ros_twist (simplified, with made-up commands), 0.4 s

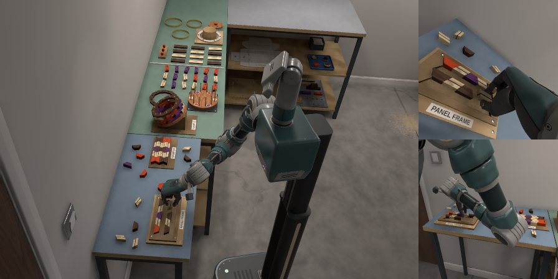R 435 -85 58, 3 -3 -100, 95 -30 3, 7, tips 15 30 125, 16 59 126, 6 45 63, -10 42 56, -22 41 51. Base. Camera 570 1023 1433, -18 -72 -67, -98 20 5

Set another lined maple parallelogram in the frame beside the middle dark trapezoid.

twist: {linear: {x: 0.005, y: 0.013, z: -0.005}, angular: {x: 0.00, y: 0.01, z: 0.07}}
gripper: {position: 0.000}
thumb: {thumb_x: 0.000, thumb_y: 0.000, thumb_z: 0.000}
index: {index_x: 0.000, index_y: 0.000, index_z: 0.000}
middle: {middle_x: 0.000, middle_y: 0.000, middle_z: 0.000}
ring: {ring_x: 0.000, ring_y: 0.000, ring_z: 0.000}
little: {little_x: 0.000, little_y: 0.000, little_z: 0.000}
cmd_vel: {linear: {x: 0.000, y: 0.000}, angular: {z: 0.000}}
